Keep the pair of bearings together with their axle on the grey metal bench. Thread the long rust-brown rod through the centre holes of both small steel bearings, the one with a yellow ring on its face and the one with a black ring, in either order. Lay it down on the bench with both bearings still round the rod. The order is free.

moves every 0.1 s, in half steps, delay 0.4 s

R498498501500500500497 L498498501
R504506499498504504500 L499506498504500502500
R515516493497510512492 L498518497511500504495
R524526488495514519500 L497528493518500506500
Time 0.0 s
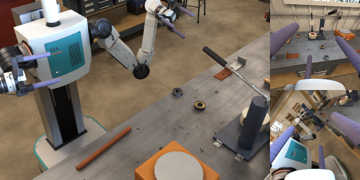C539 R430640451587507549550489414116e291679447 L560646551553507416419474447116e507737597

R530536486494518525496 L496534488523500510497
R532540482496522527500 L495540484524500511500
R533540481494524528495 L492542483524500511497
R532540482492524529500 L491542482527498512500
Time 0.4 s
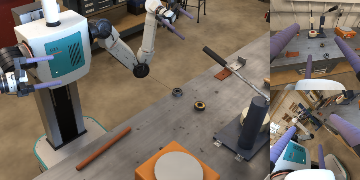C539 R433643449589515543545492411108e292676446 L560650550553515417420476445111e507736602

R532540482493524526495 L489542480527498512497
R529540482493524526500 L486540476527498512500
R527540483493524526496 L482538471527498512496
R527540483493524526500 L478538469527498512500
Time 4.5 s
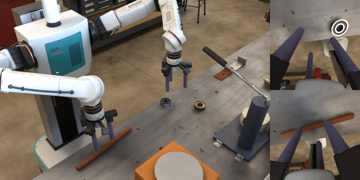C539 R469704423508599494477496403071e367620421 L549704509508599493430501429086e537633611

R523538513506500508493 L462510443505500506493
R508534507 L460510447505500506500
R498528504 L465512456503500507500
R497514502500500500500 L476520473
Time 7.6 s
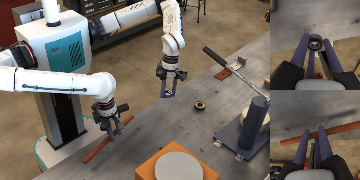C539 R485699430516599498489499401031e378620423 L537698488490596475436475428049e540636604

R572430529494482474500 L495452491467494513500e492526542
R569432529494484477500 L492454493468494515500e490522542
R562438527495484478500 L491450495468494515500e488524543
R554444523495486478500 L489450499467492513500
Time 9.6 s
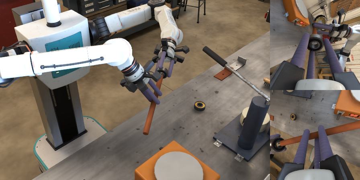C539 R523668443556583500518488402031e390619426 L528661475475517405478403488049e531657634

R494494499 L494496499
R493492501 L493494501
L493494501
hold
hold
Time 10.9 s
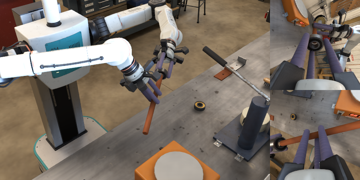C539 R522668443556583500518488402031e389619426 L527661474475518405478403488049e532656632

L495498497
hold
L496496501
hold
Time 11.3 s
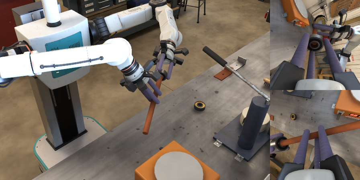C539 R522668444556583500518488402031e389619426 L527661472475518405478403488049e533655631

L495496497
L491500479
L485504458
L482508448e522468444
L482506445e522472444
L483504453e519480447
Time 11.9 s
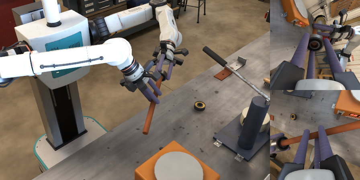C539 R522668444556583500518488402031e389619426 L527661471475517405478403488049e534654628

R496494501 L485504466500498500518e514492460
R496494501499500498500 L491500482e508498475
Le504498489
hold
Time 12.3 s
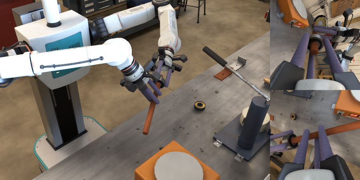C539 R522668443556583501518488402031e389619426 L524663459475518405478403488049e539648617

hold
hold
hold
L502492529
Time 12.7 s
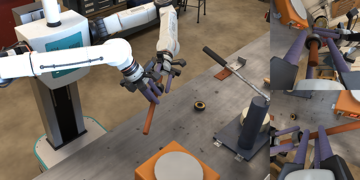C539 R522668443556583500518488402031e389619426 L523664455476518405478403488067e539647615

L511488558503500498505
L517484582505502496500
R495492504 L520482589506502495507
L527492581511502494500
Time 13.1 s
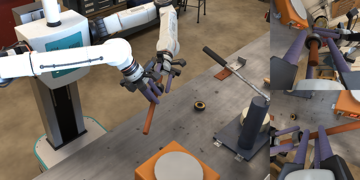C539 R522668443556583500518488402031e389619426 L523664456476518405478403488067e539648617

L528502564517502489503
L527512540523502484500
L526518520529502482500
L527522509531504481500
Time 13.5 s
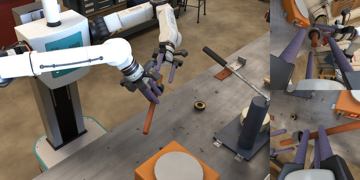C539 R522668444556583500518488402031e389619426 L528661474476522405475404484075e532655633

L529524505531504481504
L529524505531502481500
L529524505531502481500e511448463
L531524503531502481500
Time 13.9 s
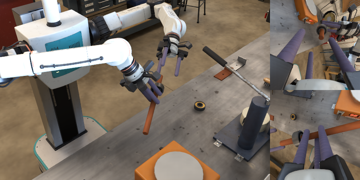C539 R522668443556583500518488402031e389619426 L534665481478541411464412469078e531653633

L534524504529502479503
L535526505529502479500e511460453
L538526506529502479500e511466450
L537528504531502481500e510462446
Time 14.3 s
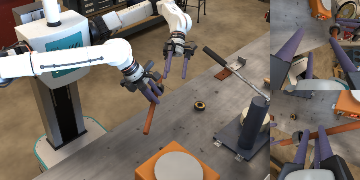C539 R523668443556583500518488402031e389619426 L541670482482560422453425453082e533646628

L537530504531502481500
L539534504529502479500
L541538506529500479503e505468442
L543544506529502479500e508480440
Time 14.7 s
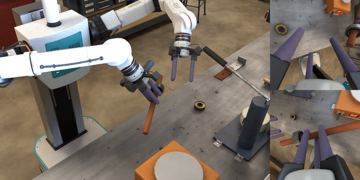C539 R522668443556583500518488402031e389619426 L551677483493579440441448438085e536635616

L546554507531502481500e508484437
L546556507528502480500
L542552505526502482500
L534540504522500485500
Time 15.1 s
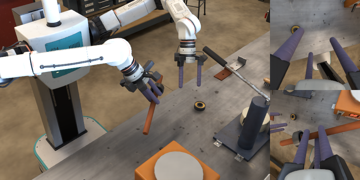C539 R522668443556583500518488402031e389619426 L559684484503590457435469431085e536629608

L522528503514500489500
L511514504507500492500
hold
hold
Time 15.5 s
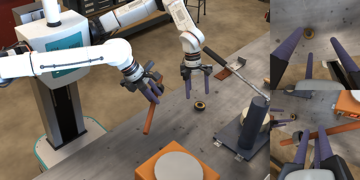C539 R523668443556583500518488402031e389619426 L571698485516596479431496428088e538625593

L496496501500500500500
hold
L497500500500500500494
L502512499502500503500
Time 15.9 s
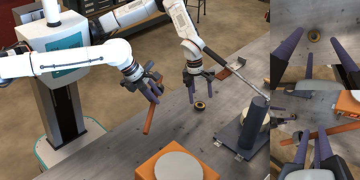C539 R522668443556583500518488402031e389619426 L574701486520597483431502428088e538625591

L503528498504500505490
L506536498505500506500
L506538498505500506493
L505532496504500505500
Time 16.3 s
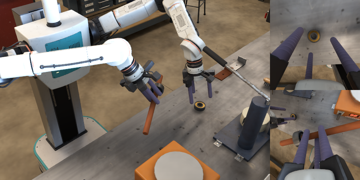C539 R522668443556583500518488402031e389619426 L574702485519597484431502428083e538625591

L503524498504500502483
L500512500
L497504502501500502500
L492500506502500503500
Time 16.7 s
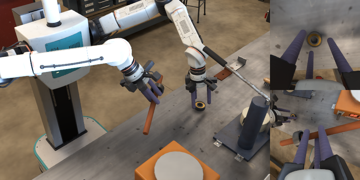C539 R523668443556583500518488402031e389619426 L576711484514598488430501428071e539629585

L486500511504500505500
L477500516506500508500
L472500520509500511500e498496488
L471502521510500512500e497494487
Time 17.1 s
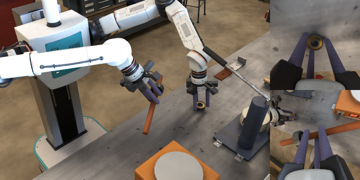C539 R522668443556583500518488402031e389619426 L576713485513599490430502428054e540630584

L471502521510500512500e497496487
L477502519507500509500
L483500514506500508500
L491498507504500505497
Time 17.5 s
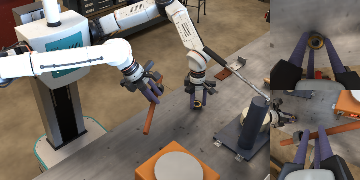C539 R522668443556583500518488402031e389619426 L571714488505600495430500428054e539629584

L494498502501500502496
L496498501500500500509
L496498501499500498490
L497498502500500500490
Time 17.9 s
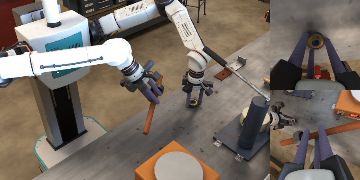C539 R522668443556583500518488402031e389619426 L568715491500600500430500428054e539628583

L498496501500500500460
L497496500502500499460
L497496500500500500490
L497496500499500498490
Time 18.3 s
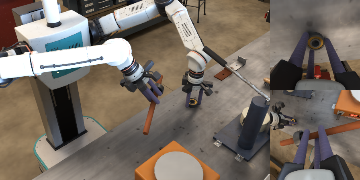C539 R522668443556583500518488402031e389619426 L568715491500600500430500428053e539628584

L497496500499500498490
L496496501
hold
hold
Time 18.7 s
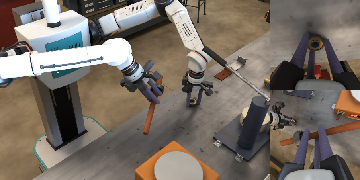C539 R522668443556583500518488402031e389619426 L568715491500600500430500428049e539628583

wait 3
L498496501
hold
L498496501
hold
hold
L496474498493498503500
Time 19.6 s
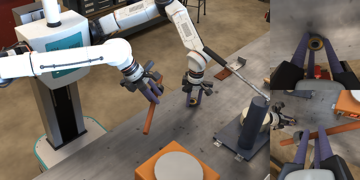C539 R522668443556583500518488402031e389619426 L568715491500600500430500428049e539628584

L493450498485496507500
L482432497478496510500
R494492502 L472426497473494511500
L468434495470494514500
L468450492468494515500
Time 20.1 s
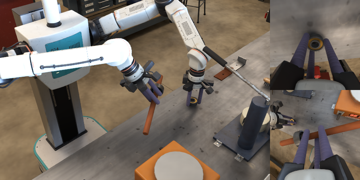C539 R523668443556583500518488402031e389619426 L568710491497600494431494427049e539628588

L465458492467492516500e499530557
L461456493466494515500
L458452495466494515500
L456452497468494515500
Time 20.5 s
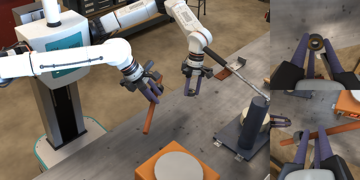C539 R522668444556583500518488402031e389619426 L562698490490596475436474428049e539631598

L455452495468494515500
L455452495467492516500
L456452497466492515500
L456450497466494515500
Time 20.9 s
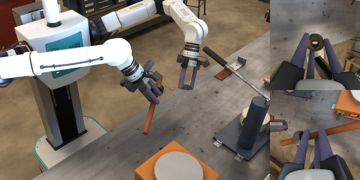C539 R522668444556583500518488402031e389619426 L554687488481584448444448435049e538640615

L456450497467494516500
L458450495468494515500
L461452496467494513500
L462454494466494515500
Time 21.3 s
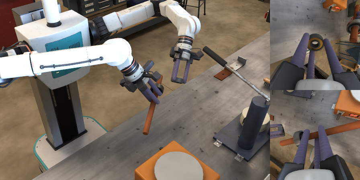C539 R522668443556583500518488402031e389619426 L544677487476565428455427448049e534649627

L467462493466494515500
L471466490469494512500
L470470478475494510500
L465476466479496509500
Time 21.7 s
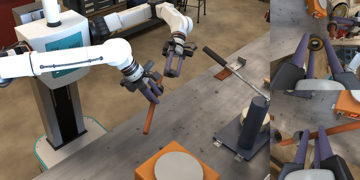C539 R522668443556583500518488402031e389619426 L537668486474546415465414464049e531655633

L470486460485498507500
L481496464488498504500
L491500479
hold
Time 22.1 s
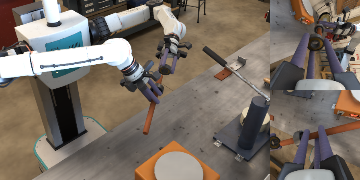C539 R522668444556583500518488402031e389619426 L531662482475525406474405482049e529659638

hold
hold
hold
hold
